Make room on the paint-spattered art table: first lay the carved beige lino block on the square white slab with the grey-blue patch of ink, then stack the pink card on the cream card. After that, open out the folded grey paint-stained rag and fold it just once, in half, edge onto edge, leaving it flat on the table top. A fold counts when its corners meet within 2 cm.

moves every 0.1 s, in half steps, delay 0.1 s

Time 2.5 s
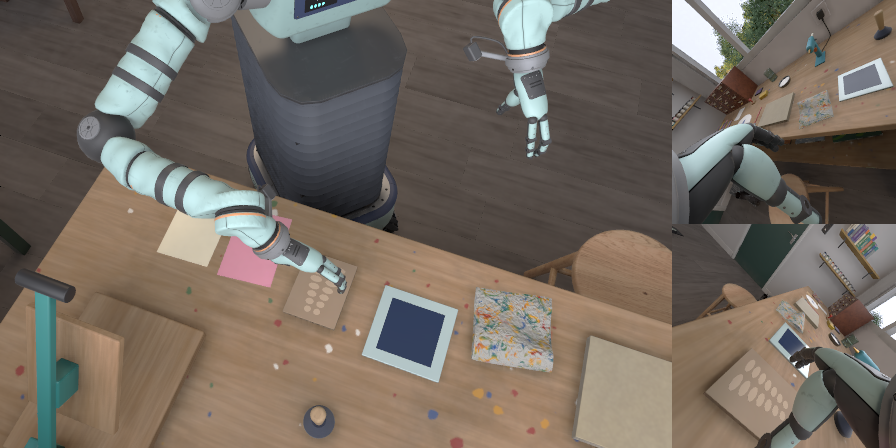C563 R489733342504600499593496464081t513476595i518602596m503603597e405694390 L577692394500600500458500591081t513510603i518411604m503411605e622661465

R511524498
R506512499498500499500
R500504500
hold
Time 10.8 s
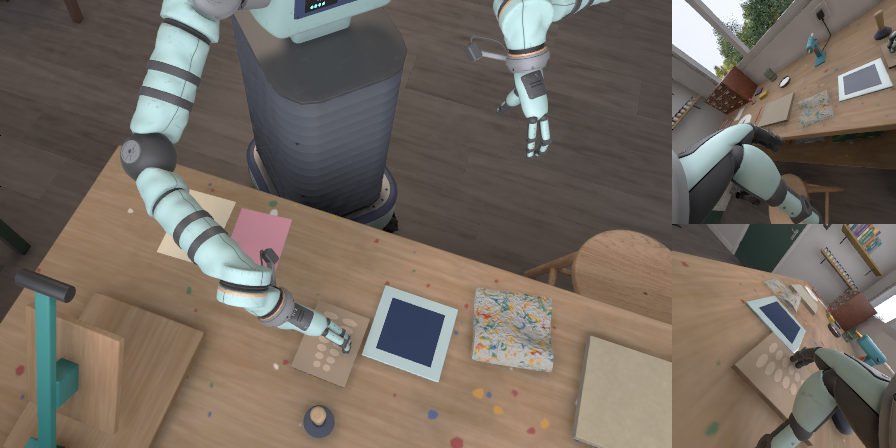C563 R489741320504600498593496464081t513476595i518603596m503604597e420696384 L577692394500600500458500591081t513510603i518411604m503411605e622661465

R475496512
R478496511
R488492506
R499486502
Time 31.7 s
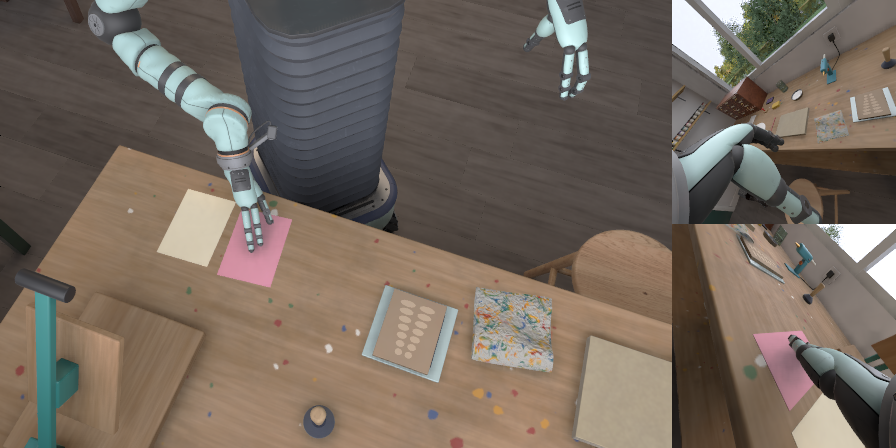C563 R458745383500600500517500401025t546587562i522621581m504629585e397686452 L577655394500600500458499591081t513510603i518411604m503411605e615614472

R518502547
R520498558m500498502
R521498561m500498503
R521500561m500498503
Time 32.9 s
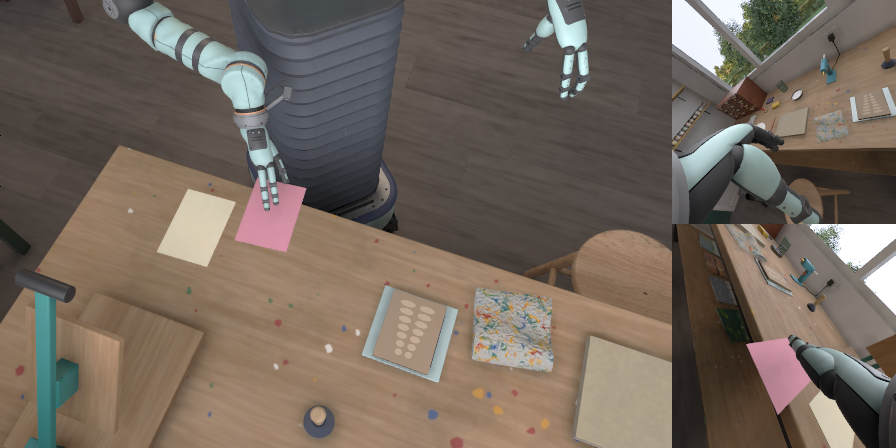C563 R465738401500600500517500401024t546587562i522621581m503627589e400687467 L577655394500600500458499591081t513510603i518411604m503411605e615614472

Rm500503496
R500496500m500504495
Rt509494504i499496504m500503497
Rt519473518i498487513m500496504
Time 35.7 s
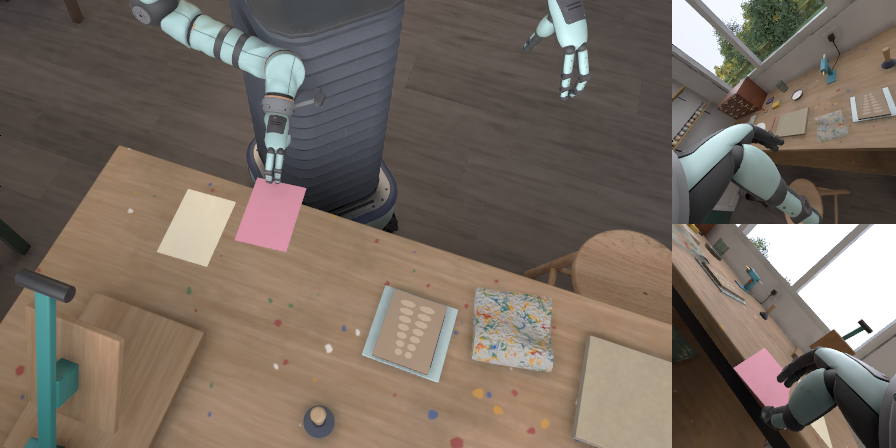C563 R471736401490589455484454413035t513516604i517563605m504565605e413692473 L577655394500600500458499591081t513510603i518411604m503411605e615614472

R508508503477510501500t500499500i500501500m500499500e527508499
R504516501479506502500
R498522499482504505500
R498522499485500504500
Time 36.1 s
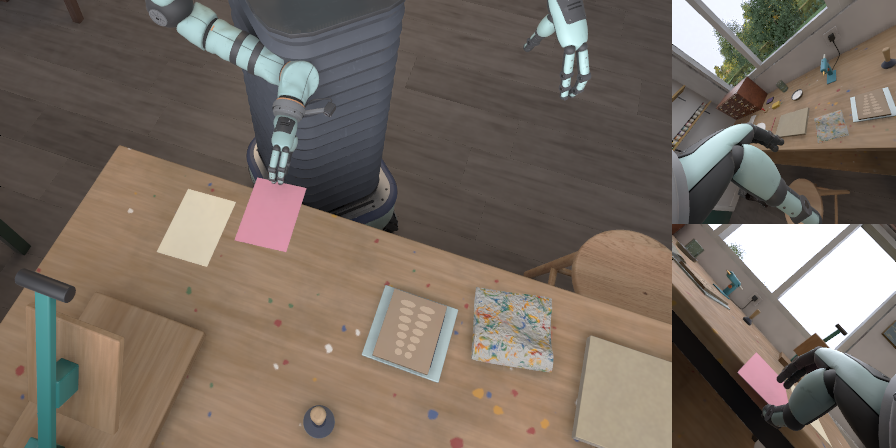C563 R472739401486581443480441421034t513516604i517563605m504563605e417694473 L577655394500600500458499591081t513510603i518411604m503411605e615614472

R498516499489500502500
R497510500494500501500
hold
hold
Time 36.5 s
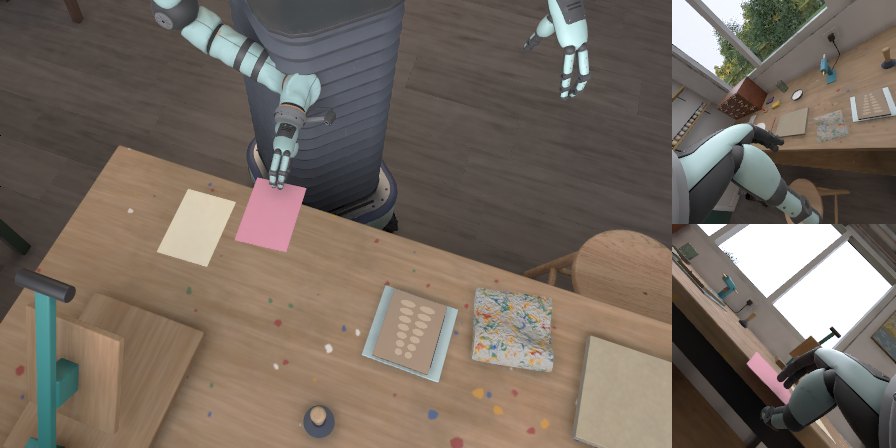C563 R472742400484577438481436426036t513515604i517563605m504563605e420694472 L577655394500600500458499591081t513510603i518411604m503411605e615614472

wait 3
R497498500
hold
hold
R498500496
R495500489
R494500481
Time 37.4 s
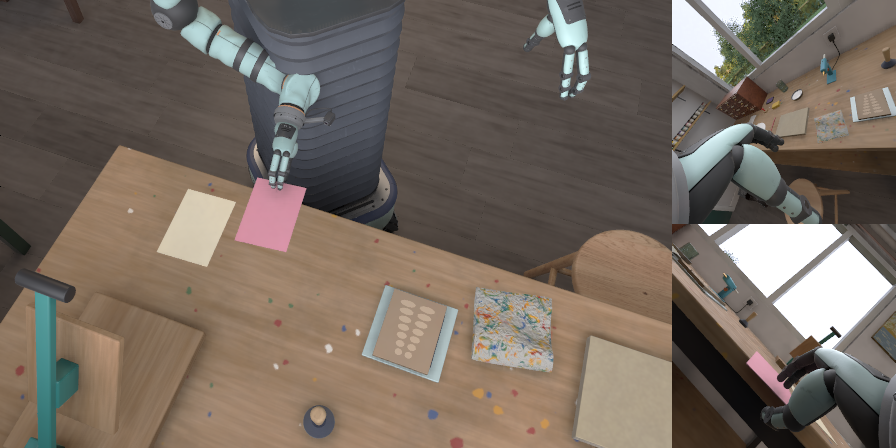C563 R472742400484577438481436426036t513515604i517563605m504563605e420694471 L577655394500600500458499591081t513510603i518411604m503411605e615614472

R492502473
R492504470
R489502470
R490500479
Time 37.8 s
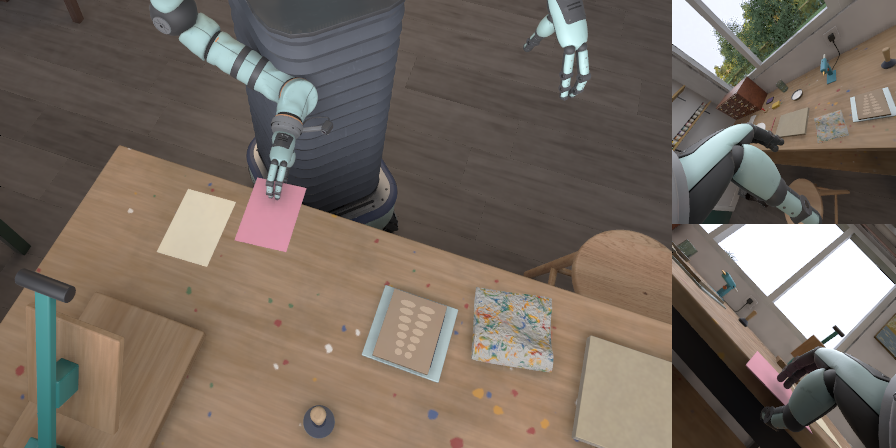C563 R470743394484577438481436426036t513515604i517563605m504563605e419695468 L577655394500600500458499591081t513510603i518411604m503411605e615614472

R496500488498500499500
R498498496
hold
Rt500502500i500497500m500498500
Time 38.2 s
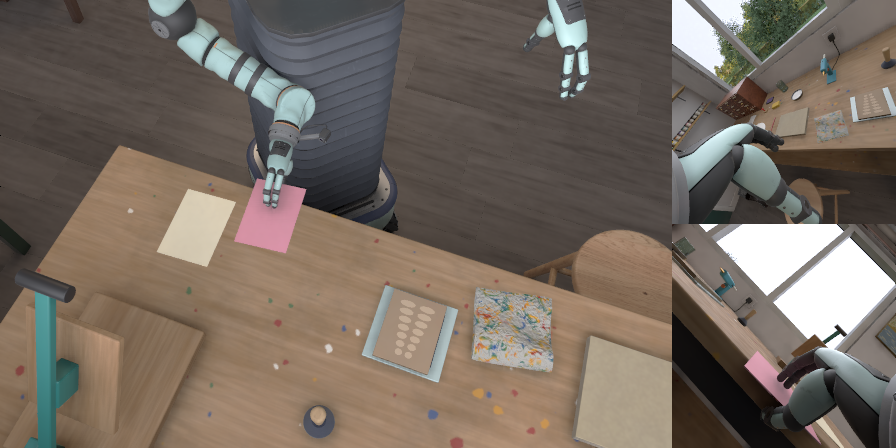C563 R469744390485576437481435426036t513515604i517563605m504563605e419695466 L577655394500600500458499591081t513510603i518411604m503411605e615614472

Rt500505500i500495500m500495500
hold
Ri500495500m500495500
Rt500499500i500495500m499500500
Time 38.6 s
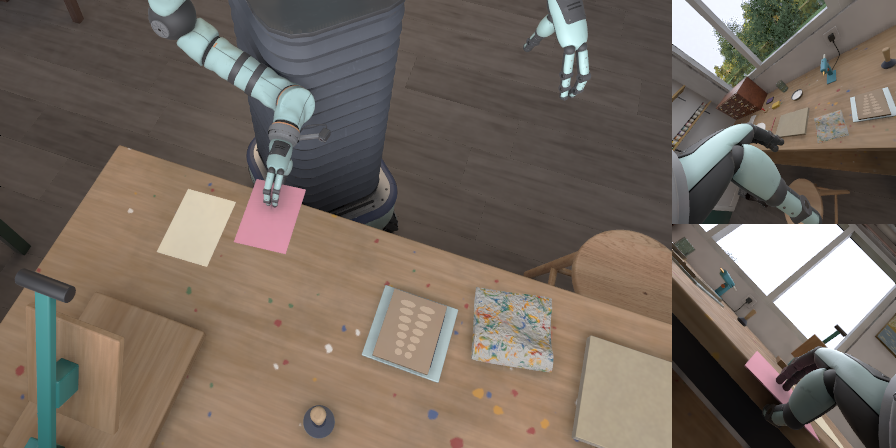C563 R469744390484576437481435426028t513518604i517557606m503559605e419695466 L577655394500600500458499591081t513510603i518411604m503411605e615614472

Ri500495500
Rt500503500i500498500m500499500
Rt500509499i500497499m500497500
Rt500508499
Rt500508499i500494499m500496499
R498498499i500493498m500494498
R498492499t501508498
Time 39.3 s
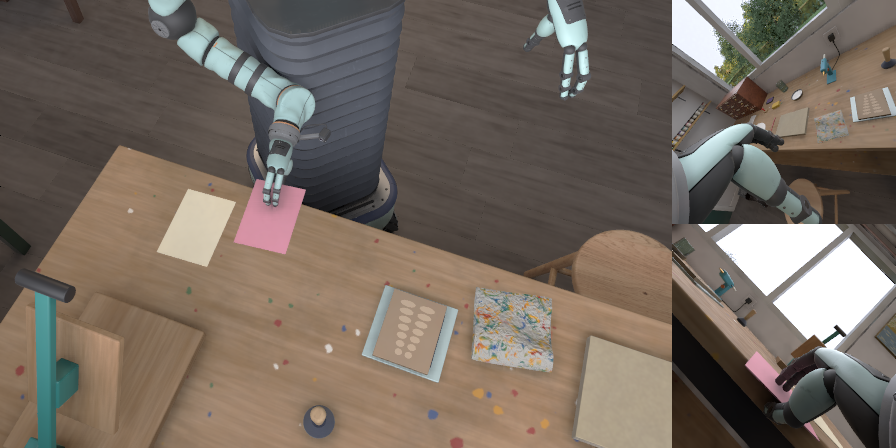C563 R469744391484576437481435426025t513521604i518557606m503559606e419695466 L577655394500600500458499591081t513510603i518411604m503411605e615614472

R499484502t501509498i500492498
R499472504
R498460506
R498454506t500508498i500494498m501498500e483496503
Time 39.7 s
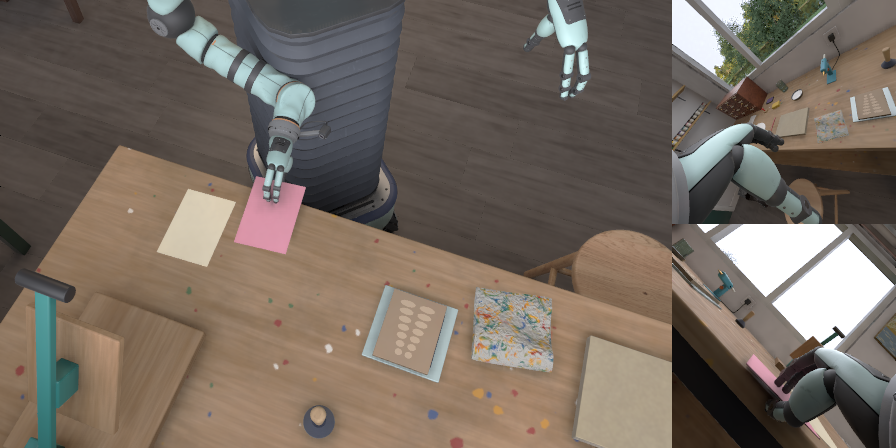C563 R469740391484576437481435426017t514525603i518553605m503555604e418695467 L577655394500600500458499591081t513510603i518411604m503411605e615614472

R499452504t500506499i500494498m500497500
R500454497t500506499
R498456489t500505499i500497500m500497500
R494456481t500504499i499497500m500497500
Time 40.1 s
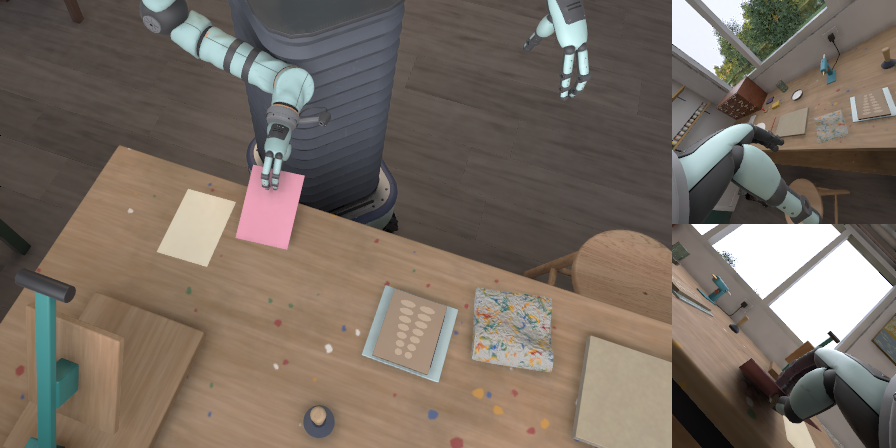C563 R469729391485577438481436426004t514533602i518547603m503551604e415694468 L577655394500600500458499591081t513510603i518411604m503411605e615614472

R491458474t500504499i499496500
R492462473i500495499m500497500
R493464475t500504499
R494472484t501505498i500495498m500497499
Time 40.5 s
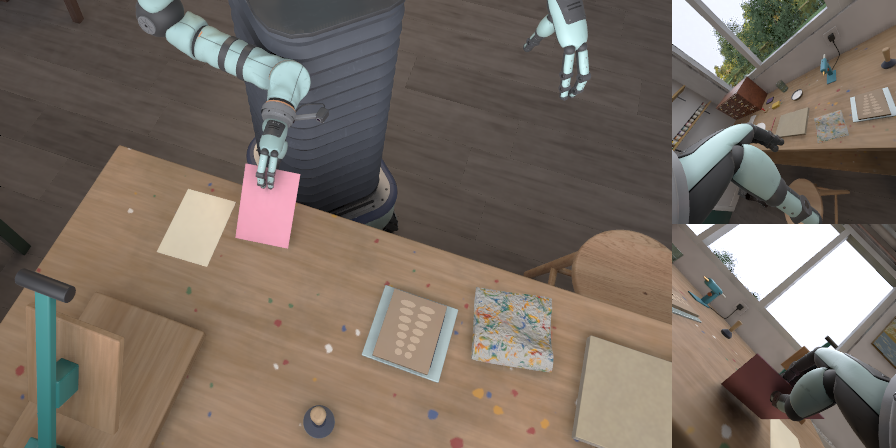C563 R468721385485577438481436426000t513534602i517545604m503548604e413693465 L577655394500600500458499591081t513510603i518411604m503411605e615614472

R495480489
R495482494i499495498e492498487
R494478498
R490466500t500505499m500499500
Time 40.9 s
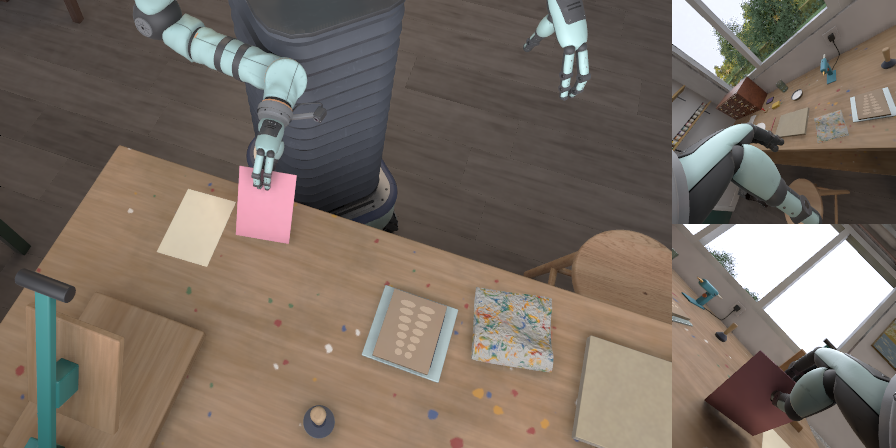C563 R467717383484576437481435426000t514535601i517545604m503547604e412693463 L577655394500600500458499591081t513510603i518411604m503411605e615614472

R484454499
R475452495
R462458491502502501500t501506498i500494498m500498499
R445472488503502500500e460482499
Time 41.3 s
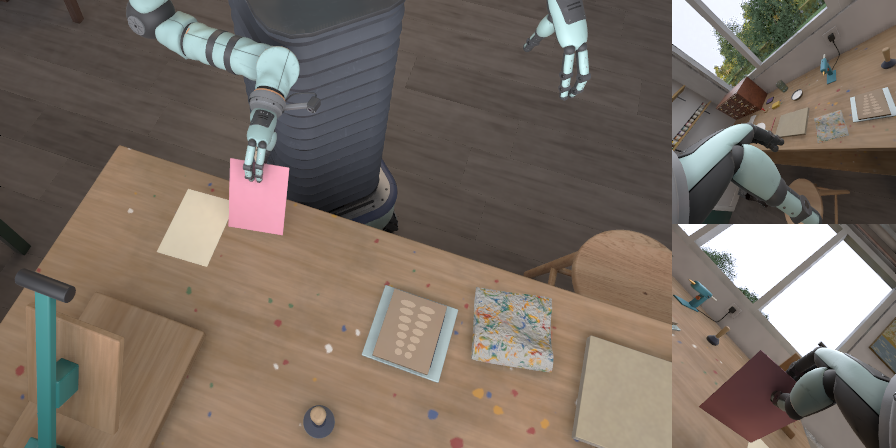C563 R463707382485577438481436426000t513535602i517545604m503547604e408691464 L577655394500600500458499591081t513510603i518411604m503411605e615614473

R428484484504504498500e447474500
R419492480506504499500i500493497e444470503
R416496481506504499500m501498500e443466504
R418500482506504499500e449466503
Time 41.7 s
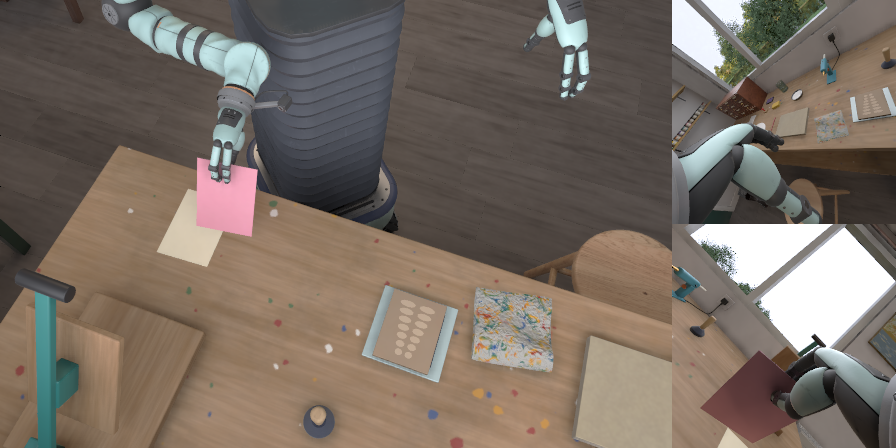C563 R449705378484579441479439424000t513535602i518544604m503547604e398687464 L577655394500600500458499591081t513510603i518411604m503411605e615613473

R427502483506504499500e454468502
R446508487504504498500e468476500
R464514492
R480516498
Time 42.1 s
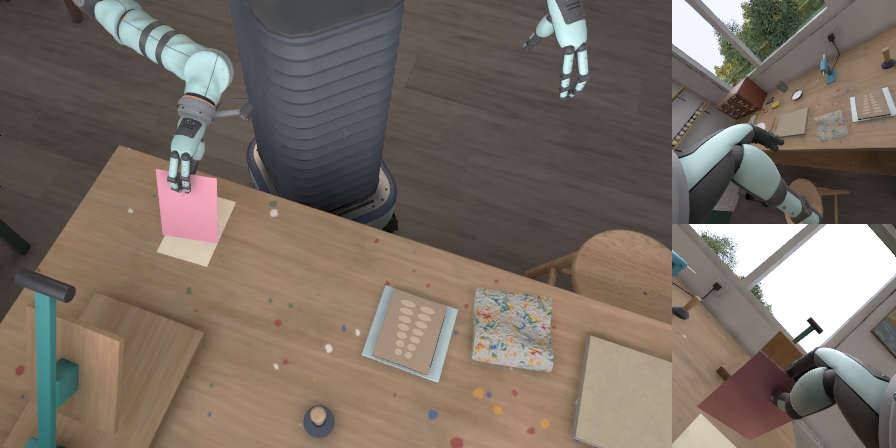C563 R434706374484582445476442422000t513535602i518544604m504547605e388679464 L577655394500600500458499591081t513510603i518411604m503411605e615614472

R493512500
hold
R500498503
hold
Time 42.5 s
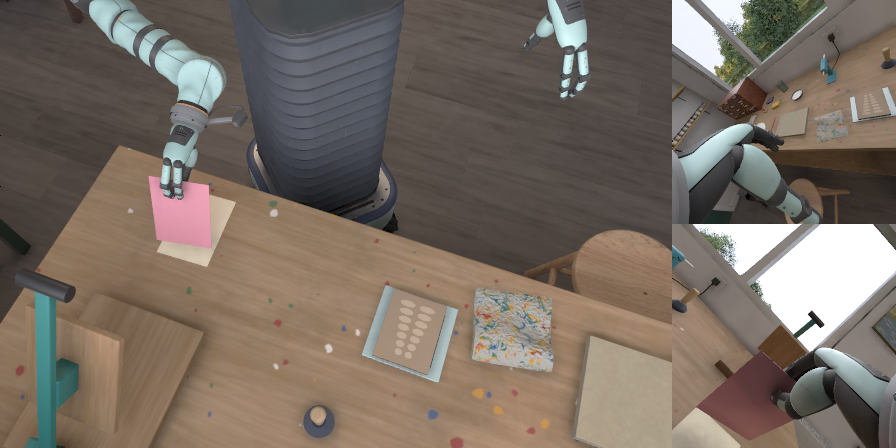C563 R431709373483582445476442422000t513535602i518544604m504547605e387678464 L577655394500600500458499591081t513510603i518411604m503411605e615614472

hold
hold
hold
hold
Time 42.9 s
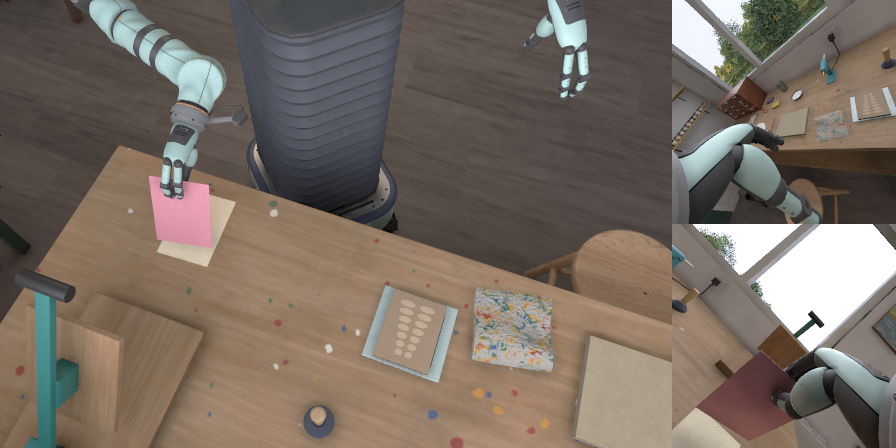C563 R431709373483582445476442422000t513535602i518544604m504547605e387678465 L577655394500600500458499591081t513510603i518411604m503411605e615614472

hold
R500496503t502506498i499493497m500497499
hold
hold
R500502500500502500500
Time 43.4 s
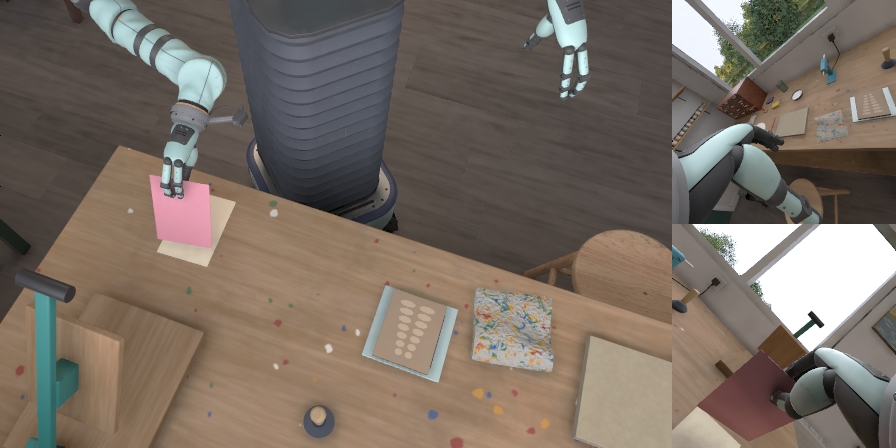C563 R431709374483582445476442422000t514535602i518544604m504546605e387678465 L577655394500600500458499591081t513510603i518411604m503411605e615614472

R499506494501506498500
R497508491500510497500
R495514487498512496500
R496516485496514495500
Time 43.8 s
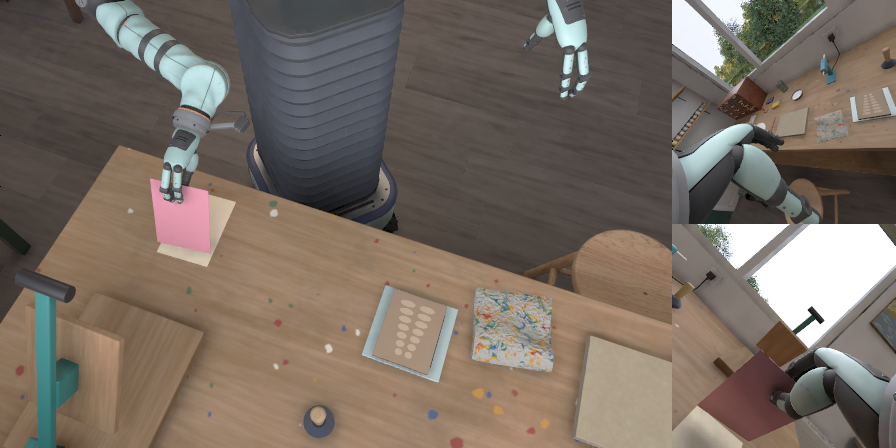C563 R430711372482582446471443423000t514535602i518544604m504546605e390681464 L577655394500600500458499591081t513510603i518411604m503411605e615614472

R495514487498514496500
R496510492500510497500
R498506496500506497500t501505498i499495498m500499499
R498500499t500502500i500498500m500499500
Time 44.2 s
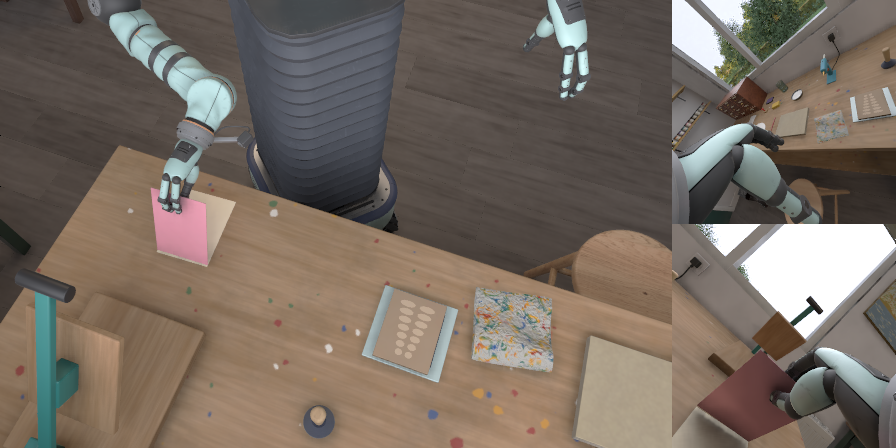C563 R430715369479582446463443427000t514535602i518544604m504546605e395685463 L577655394500600500458499591081t513510603i518411604m503411605e615614472

R500498500500502500500t500499500i500501500m500501500
Rt500499500m500501500
Rt500498500i500502500m500502500
Rt500497500i500502500m500503500
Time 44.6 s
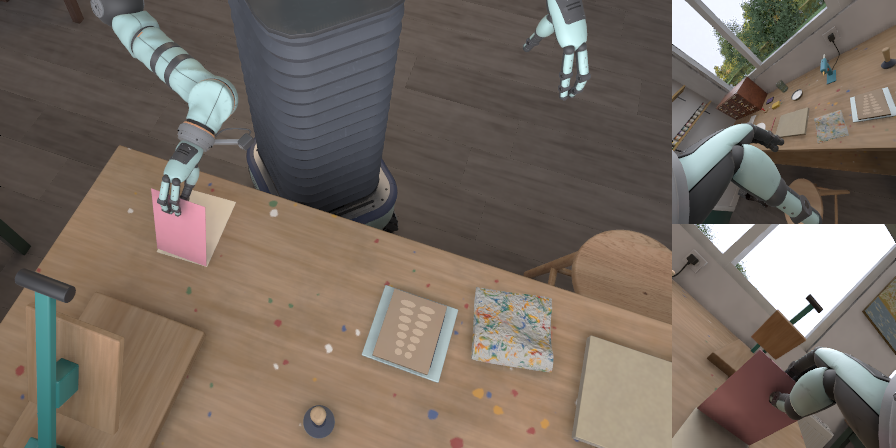C563 R429715368479582447461443428000t514533603i518545604m504547605e396685463 L577655394500600500458499591081t513510603i518411604m503411605e615614472

Rt500493500i500507500m500507500
Rt500492501i500508500m500508500
Rt499493502i500508501
Rt499495501i500505501
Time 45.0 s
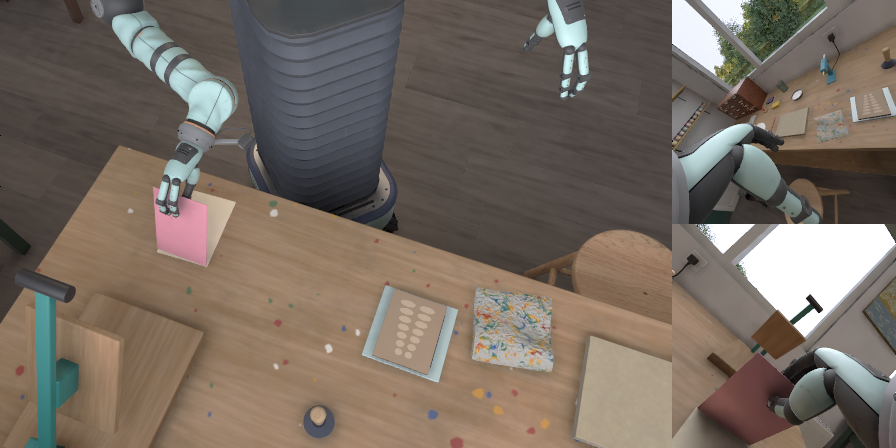C563 R430715368479582447462443428014t514527603i518552604m504554605e396685463 L577655394500600500458499591081t513510603i518411604m503411605e615614472

Ri500503501
Rt500498500
hold
hold
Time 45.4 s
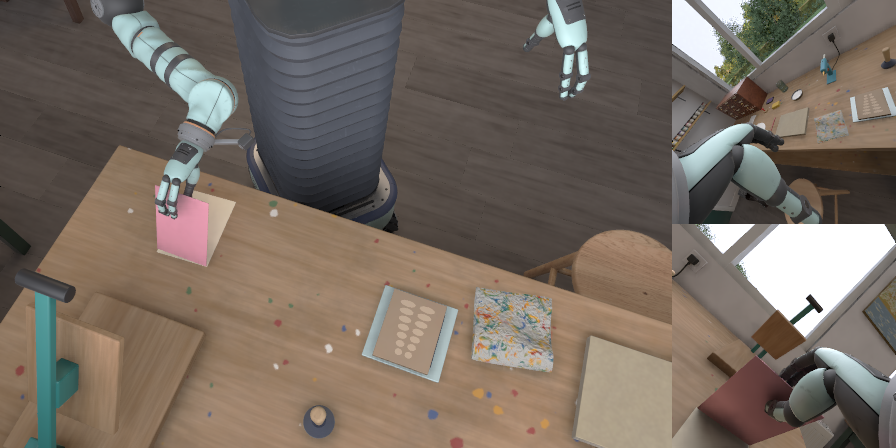C563 R430715368479582447462443428021t513523604i518556605m504556605e396685463 L577655394500600500458499591081t513510603i518411604m503411605e615614472

hold
R500498507
R501498516
R504498525e495496514
R506500533
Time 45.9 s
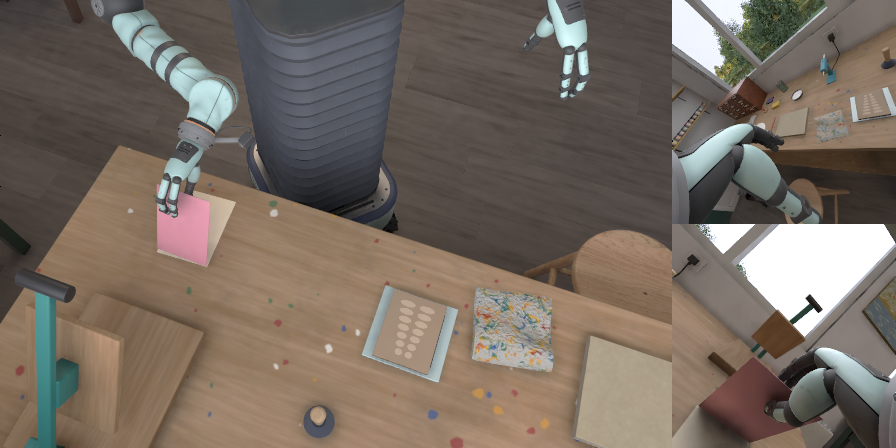C563 R430715370479582447462443428021t513522604i518556605m504556605e396685464 L577655394500600501458499591081t513510603i518411604m503411605e615614472

R508506537
R510512538
R510516534
R510522531
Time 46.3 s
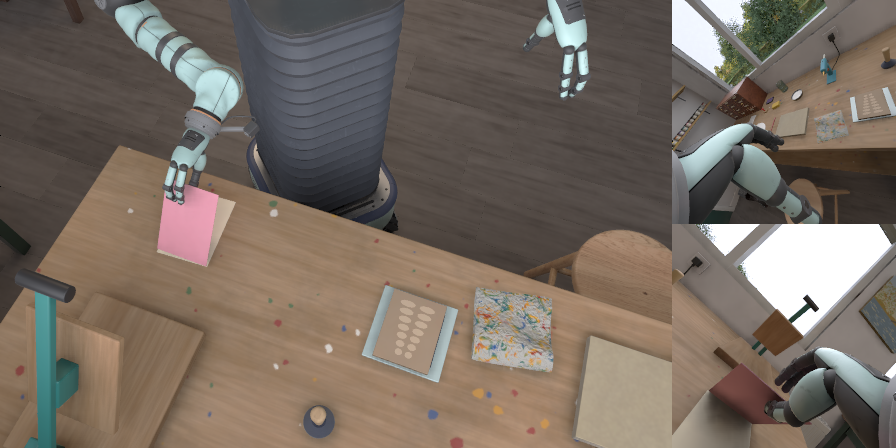C563 R431717377479582446462443428021t513522604i518556605m504556605e396685470 L577655394500600500458499591081t513510603i518411604m503411605e615614472

R508526527
R506530526
R504532522e503500507
R505534518
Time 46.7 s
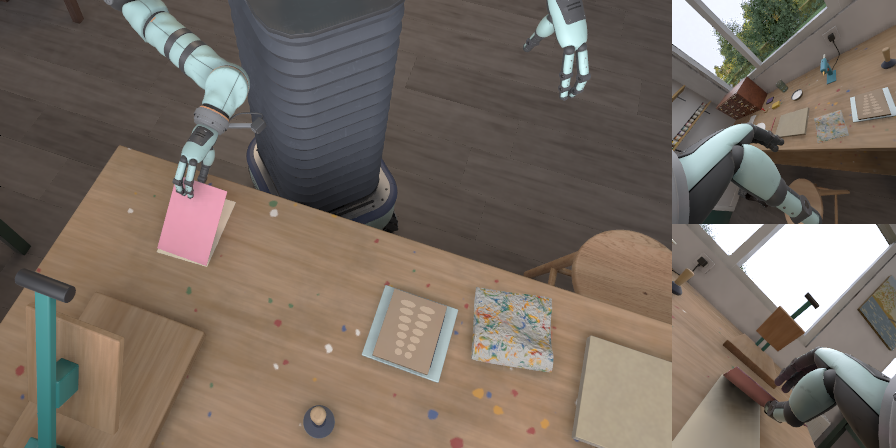C563 R433723384479582446462443428021t513522604i518556605m504556605e398685474 L577655394500600500458499591081t513510603i518411604m503411605e615614472

R504536515
R502534514
R502530511
R501526508
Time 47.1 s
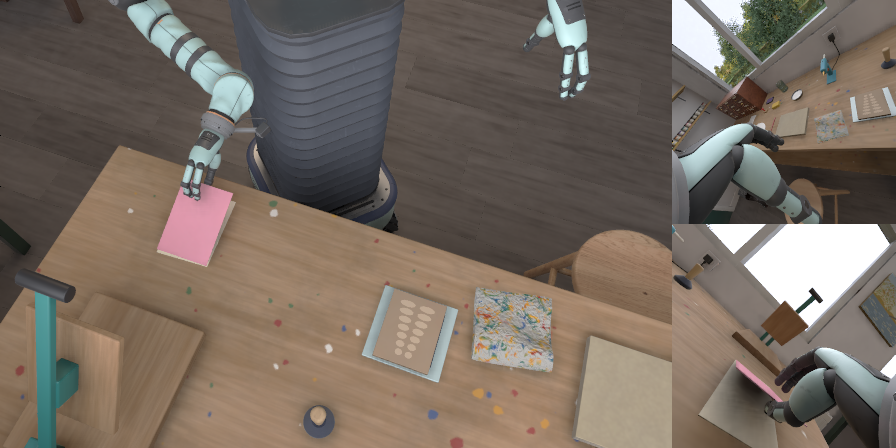C563 R434731387479582446462443428021t513522604i518556605m504556605e400686475 L577655394500600500458499591081t513510603i518411604m503411605e615614472

R501520506
R500516503
R499512502
R500506503
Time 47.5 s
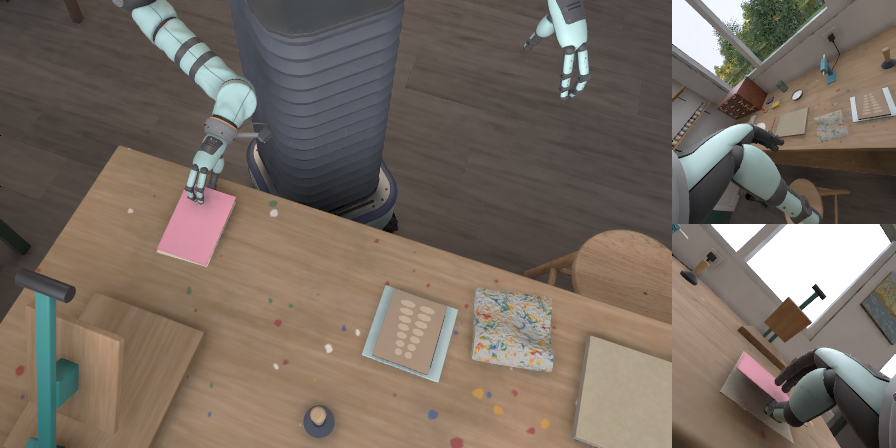C563 R435737388479582446462443428021t513522604i518556605m504556605e401687475 L577655394500600500458499591081t513510603i518411604m503411605e615614472

R500502503504498498500
R499498504508494499500
R501498506513488499500e472486491
R503498507518486498500
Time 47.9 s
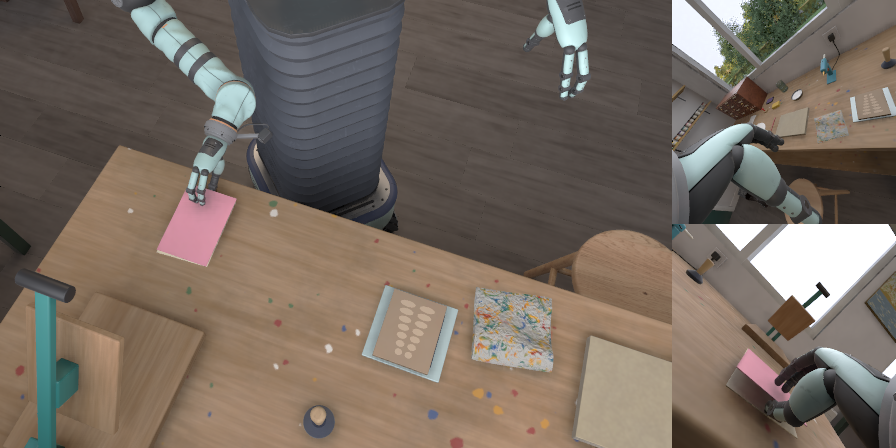C563 R435738388480584449463445425021t513523604i518556605m504556605e400686475 L577655394500600500458499591081t513510603i518411604m503411605e615614472

R503498509522486496500
R504498512522486496500
R506494516521490495500
R506488519518494495500
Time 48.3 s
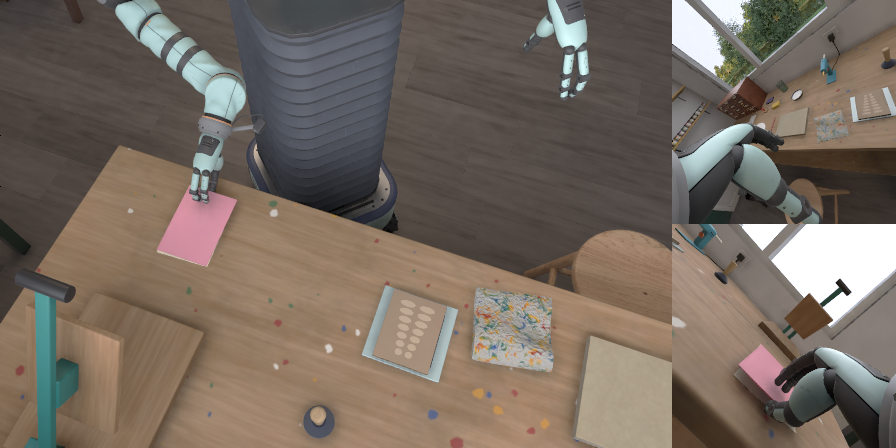C563 R436739391487591461471459414021t513522604i518556605m504556605e394683473 L577655394500600500458499591081t513510603i518411604m503411605e615614472

R506474519512496496500e485488504
R509460516508498499500t500497500i500503500m499503500e488490504
R519454501506492499500t500491500i500509500m499509500
R530452485506484499500t500486500i500514500m500514500
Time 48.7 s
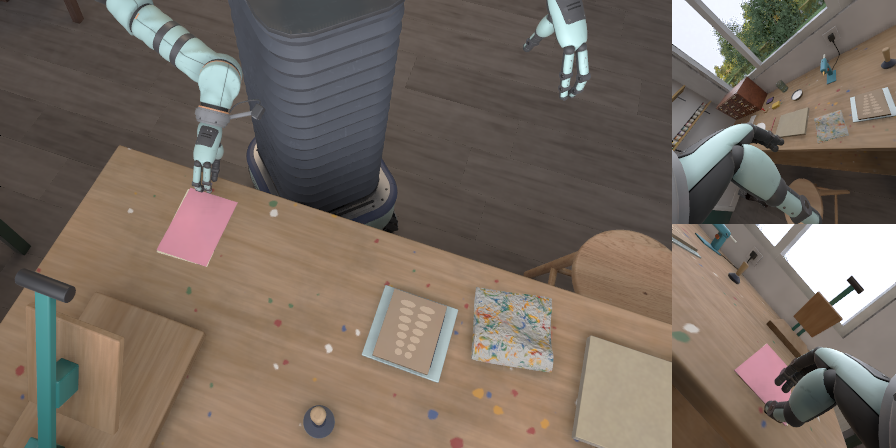C563 R438734394491595470473469409022t513522604i518557605m504557605e391680474 L577655394500600500458499591081t513510603i518411604m503411605e615614472

R547458464508476499500
R560464449513470499500e500508420
R563468444513466499500e501502408
R558472448511468498500e504498413
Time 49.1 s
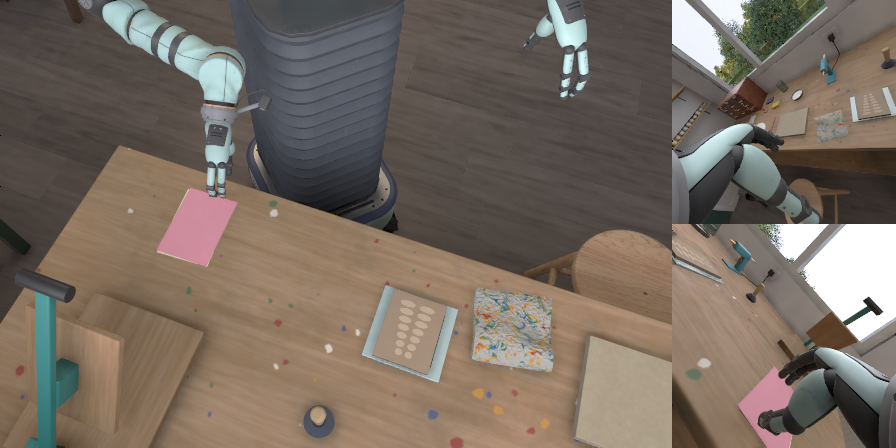C563 R450724386497597477492477403049t513509604i518570605m504570605e391681457 L577655394500600500458499591081t513510603i518411604m503411605e615614472

R543478462508476499500
R528484478506484499500
R514490490
R503494500501498498500
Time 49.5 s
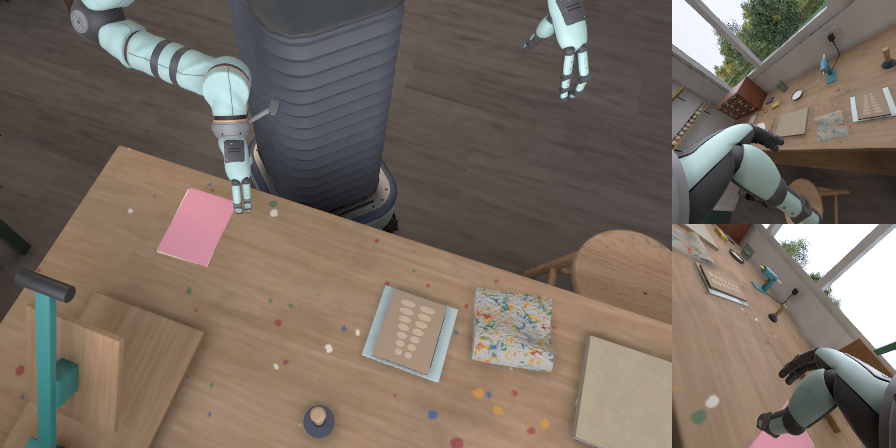C563 R458721378501598482507482402050t513508604i518571605m504571605e392681448 L577655394500600501458499591081t513510603i518411604m503411605e615614473

hold
hold
R499482492500494500500t500501500
R495462479502486501500i500499500m500499500
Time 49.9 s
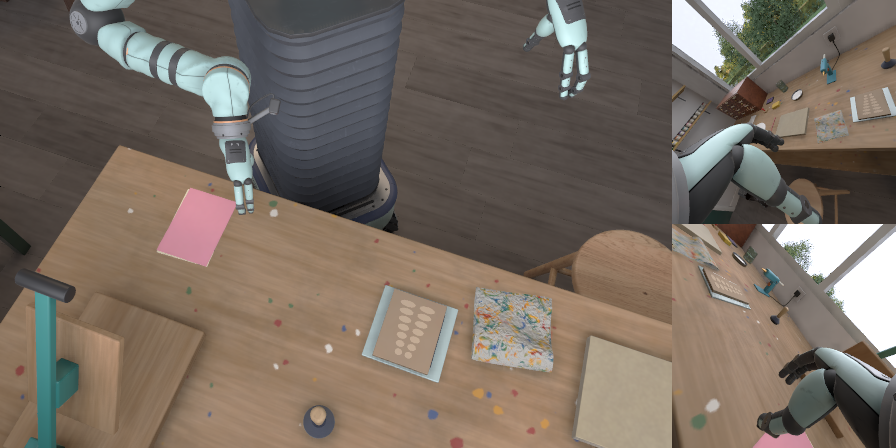C563 R459720378501599483509483402050t513508604i518571605m504571605e391680446 L577655394500600500458500591081t513510603i518411604m503411605e615614473

R492434463503474502500e463446438
R489408449505464503500e450414414
R490392442508458503500
R489386439509456504500
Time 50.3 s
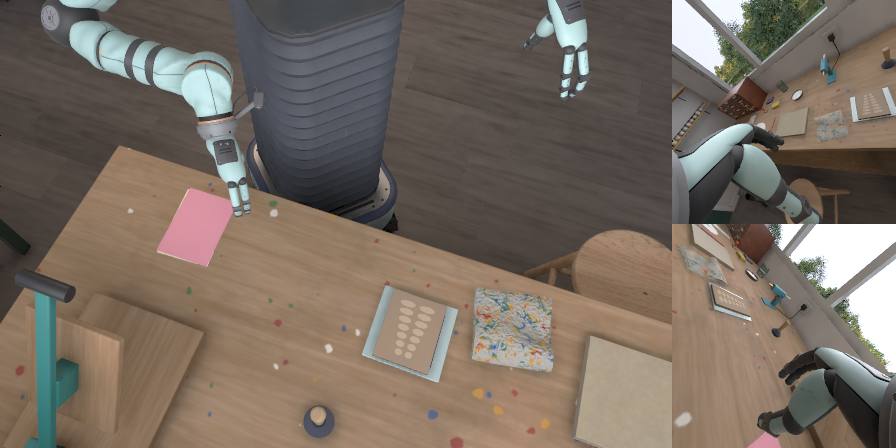C563 R457704369503599486531486406049t513509604i518570605m504570605e382662429 L577655394500600500458499591081t513510603i518411604m503411605e615614472

R487384438508454506500
R487384438507454505500
R489382436508454503500e501400450
R490382437508456503500e519434452
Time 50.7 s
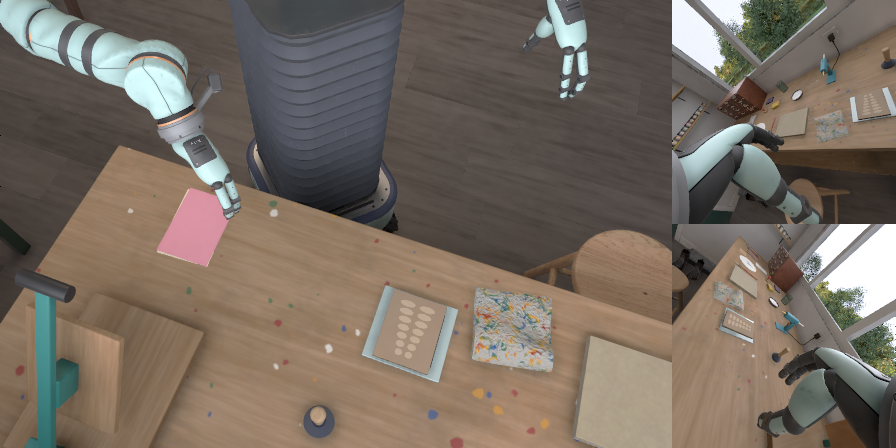C563 R455683356502600492558493419048t513509604i518570605m504570605e378641418 L576655394500600501458499591081t513510603i518411604m503411605e615614473

R491386440508458503500
R492398448506460502500
R494426464504468501500
R498450479503480502500
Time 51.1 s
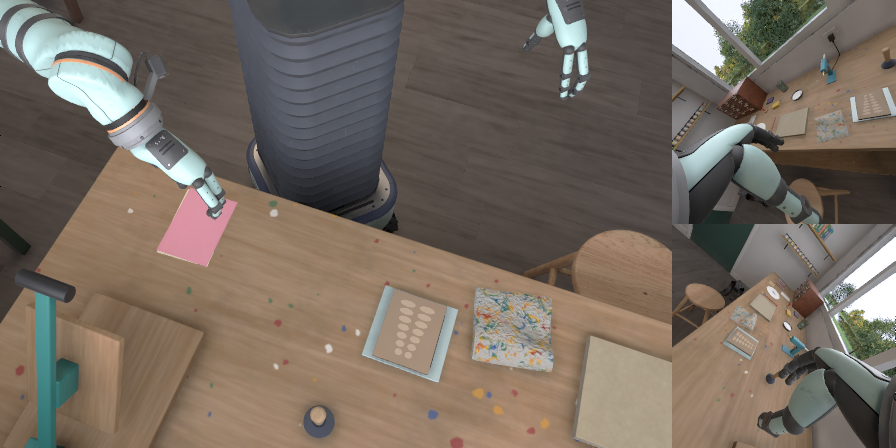C563 R452658342501600499581498442048t513509604i518570605m504570605e383629407 L576655394500600500458500591081t513510603i518411604m503411605e615613473

R500474493502490501500
hold
hold
R500498503
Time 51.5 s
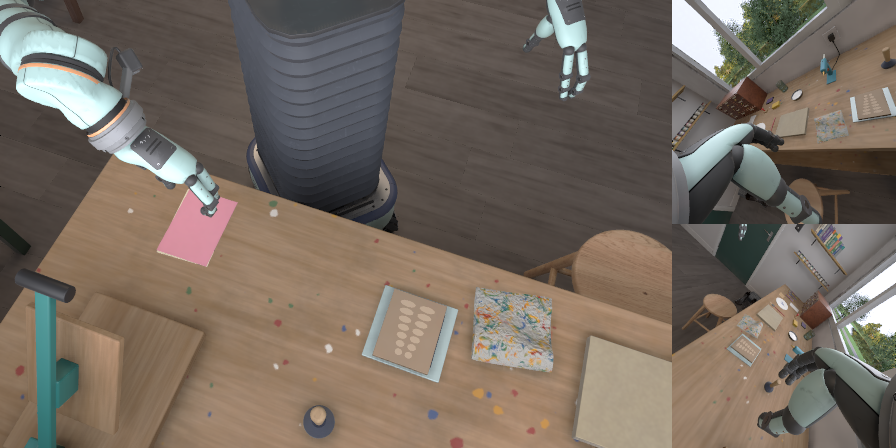C563 R452652339501600500587500450048t513509604i518570605m504570605e386627404 L577655394500600500458499591081t513510603i518411604m503411605e615613473

hold
R502504501e501506498 L500504503e500508497
R500514503e500512497 L500514503e502516497
R500524503e500520497 L502526501e503526495
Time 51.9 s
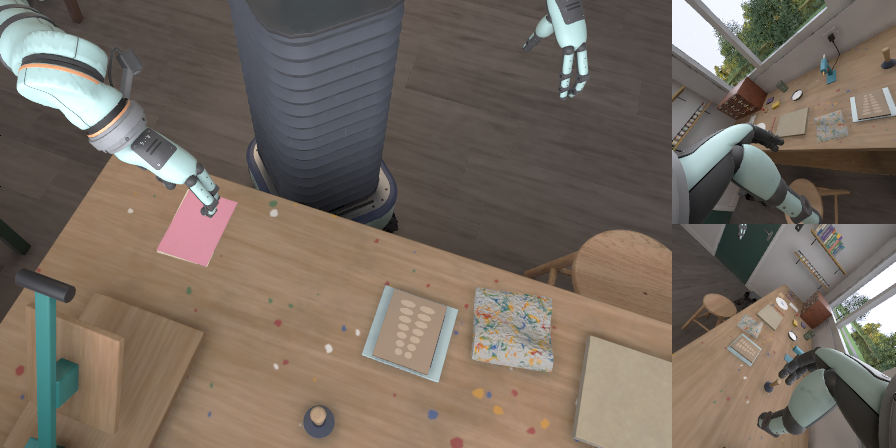C563 R452653339501600500586500450048t513509604i518570605m504570605e386628403 L576655394500600500458499591081t513510603i518411604m503411605e615614473

R502534501e498526496 L502534501e505536493
R502542501e497532498 L502540501e505542493
R500548503e498538496 L500548503e506546492
R499544502e498536496 L500546503500500500500e506544492
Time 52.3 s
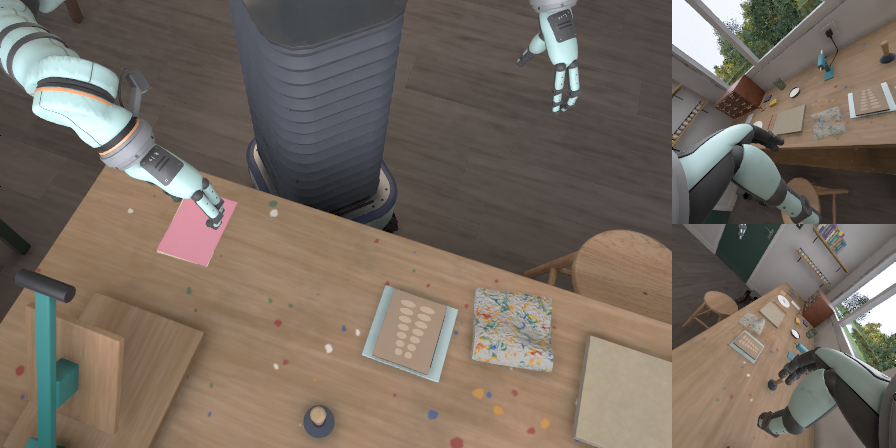C563 R452662339501600500587500450048t513509604i518570605m504570605e386633403 L577664394500600501458499591081t513510603i518411604m503411605e616622472

R500540503e498534496 L500542503e506544492
R500534503502500501500e499530494 L500532503e506538492
R499534504e499532494 L500534503e506538492
R500534503e498532496 L500536503e507538490
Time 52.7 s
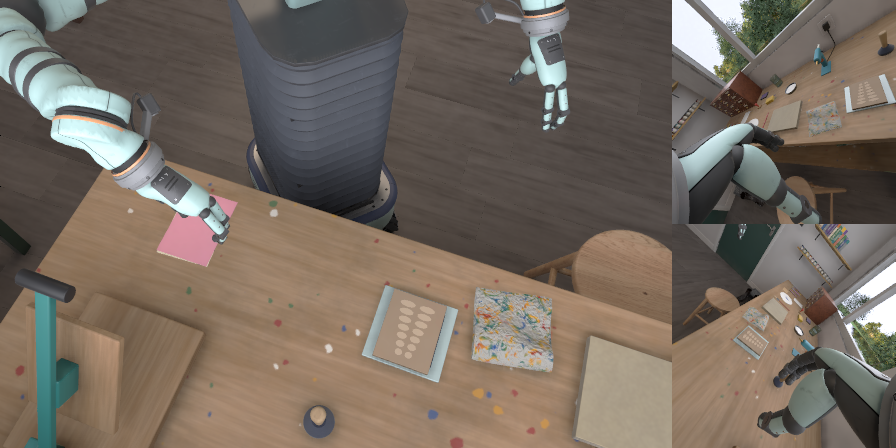C563 R452673339500600501586501450048t513509604i518570605m504570605e384642403 L577675393500600501458499591081t513510603i518411604m503411605e618633470

R500534503e498532496 L502536501e507540490
R500538503e498534496 L500540503e507544490
R500536503e498530496 L500536503e507540490
R500536503e498530496 L500536503e508540489
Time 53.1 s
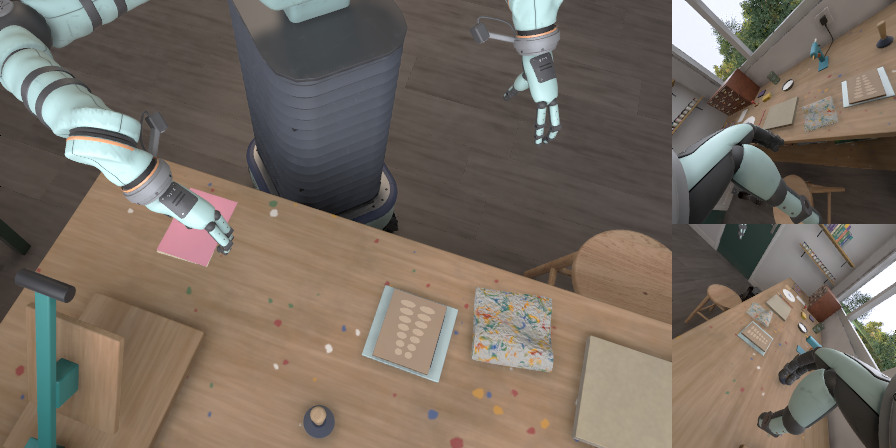C563 R452681338500600501586501450048t513509604i518570605m504570605e384647403 L577683393500600501458499591081t513510603i518411604m503411605e620640468

R500540503e498532496 L500542503e508546489
R500538503e500530497 L500536503e508542489
R499536504e498526499 L500536503e508542489
R498536503e498524499 L500536503e508542489
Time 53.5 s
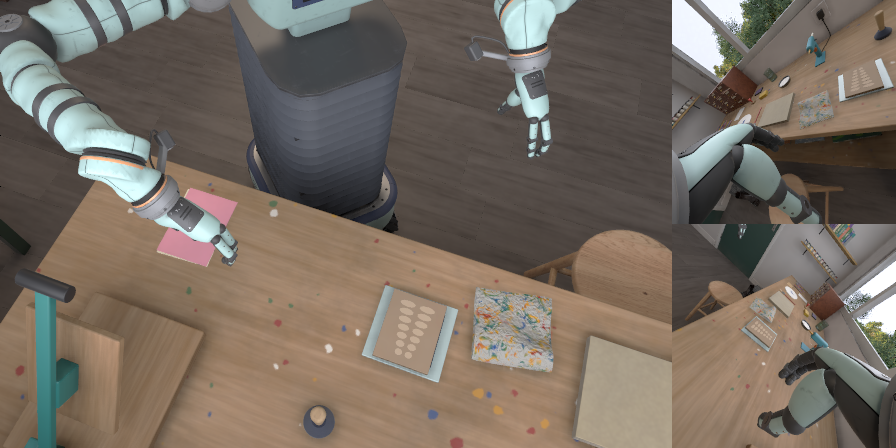C563 R452690338500600501586501450048t513509604i518570605m504570605e383653402 L577692393500600501458499591081t513510603i518411604m503411605e622649466

R499532504e501520498 L500532503e508538489
R499532504e501518498 L500534503e509540487
R499534504e503524500 L500536503e509542487
R501532506e500546497 L499532504e509540487
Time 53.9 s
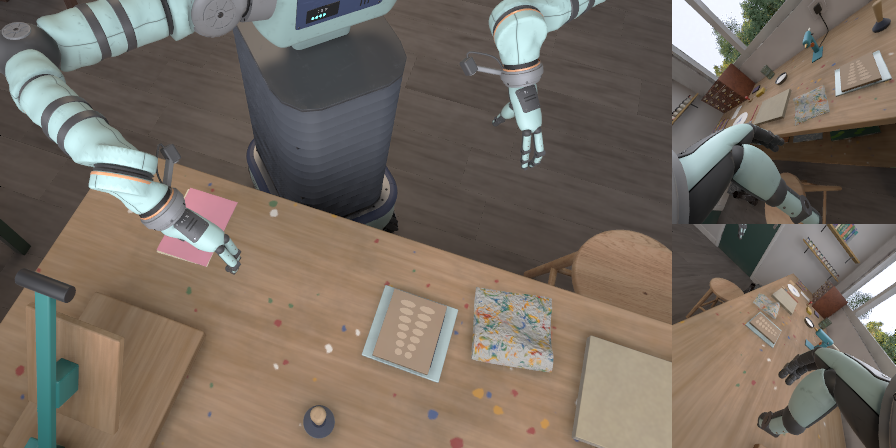C563 R452699338500600501586501450048t513509604i518570605m504570605e383657403 L577701393500600501458499591081t513510603i518411604m503411605e624657464

R501526506498500499500e497570493 L499526504e509536487
R497514505e497566493 L499514504e507526490
Re498536496 Le503512495
R499494509 L499496504498500499500
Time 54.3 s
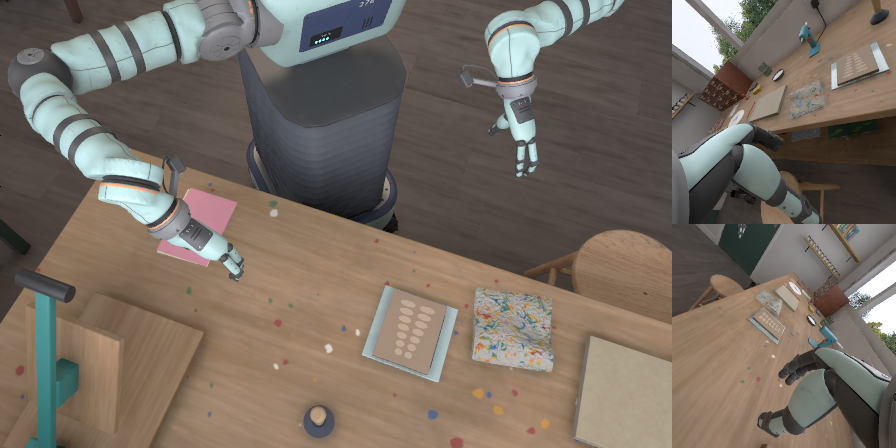C563 R452705338500600501586500449048t513509604i518570605m504570605e382671402 L577707393500600501458499591081t513510603i518411604m503411605e626665462

hold
hold
hold
hold
